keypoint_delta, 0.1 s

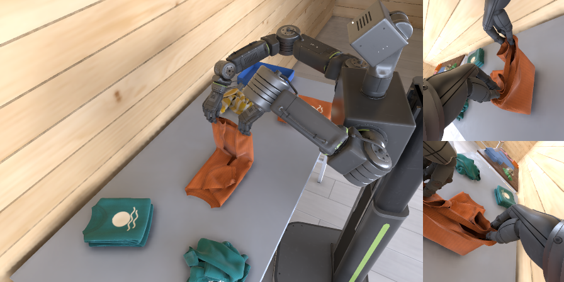R -23 778 957, 0 100 -1, -58 0 -81, 0, tips 12 33 105, 18 45 106, 4 45 105, -11 39 102, -23 41 92. L 97 779 888, 0 100 -1, 97 0 25, 0, tips 11 -35 105, 17 -44 106, 3 -46 106, -11 -38 103, -24 -40 92. Base. Camera 981, -3 68 73, 100 5 0

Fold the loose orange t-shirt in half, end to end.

R507500512500500499500500499t504535481i498483491m500490495r500501500l499500500 L506500512500499500500499500t507466480i499519491m500510494r500500499l500499500 B503508500
